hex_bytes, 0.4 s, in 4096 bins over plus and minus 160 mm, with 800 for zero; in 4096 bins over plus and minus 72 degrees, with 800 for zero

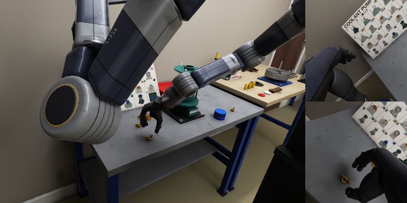R 28 425 649, 0 100 -1, -75 1 67, 47, tips 15 16 125, 24 78 126, 6 78 126, -10 40 66, -22 39 59. L -164 155 590, 0 100 0, 41 0 -91, 96, tips 15 12 123, 21 -106 124, 4 -106 125, -13 -107 122, -28 -104 102. Base. Camera 491, 4 43 90, 100 -8 0

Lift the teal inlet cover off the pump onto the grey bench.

7D780036B80680384F6397FF7F480080080D80080080C800800800800800800800800800800800800800000800800800800800800800800800800800800800800800800800800
